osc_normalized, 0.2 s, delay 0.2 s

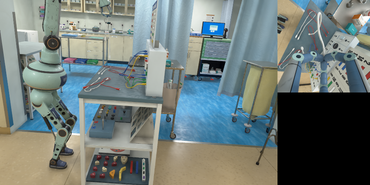R 403 191 1341, 36 15 -92, 93 5 37, 3, tips 0 -9 132, 9 4 132, -8 5 133. Base. Camera 658 -1708 1336, 2 94 -33, 100 0 7

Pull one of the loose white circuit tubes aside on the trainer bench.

[-0.002, -0.003, 0.002, 0.000, 0.000, 0.000, 1.00, 0.000, 0.000, 0.000, 0.000, 0.000, 0.000, 0.000, 0.000, 0.000, 0.000, 0.000, 0.000]
